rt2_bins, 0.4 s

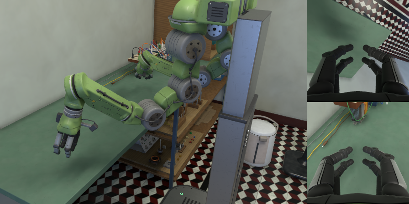R 515 -290 116, 42 -64 -65, -87 -49 -8, 24, tips 18 -20 147, 18 20 147, -18 20 147, -18 -20 147. L 362 556 141, 23 12 -97, -36 93 3, 22, tips 18 19 146, 18 -19 147, -18 -19 146, -18 19 146. Base. Camera -269 1155 742, 40 -81 -44, -89 -45 3

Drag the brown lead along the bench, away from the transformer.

0 199 130 118 123 134 144 207 128 128 128 128 128 128 128 128 128 128 128 128 128 128 128 128 128 128 211 128 128 128 128 128 128 128 128 128 128 128 128 128 128 128
